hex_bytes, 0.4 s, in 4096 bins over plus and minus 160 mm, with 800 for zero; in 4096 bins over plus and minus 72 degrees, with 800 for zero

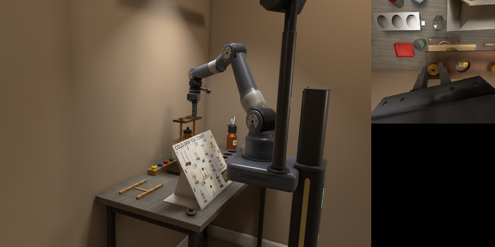R 60 283 1878, 0 100 -1, -22 -1 -98, 27. Base. Camera 614, 0 18 98, 100 -3 0

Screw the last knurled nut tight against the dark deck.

7F28087F7808808A9CA45800800800
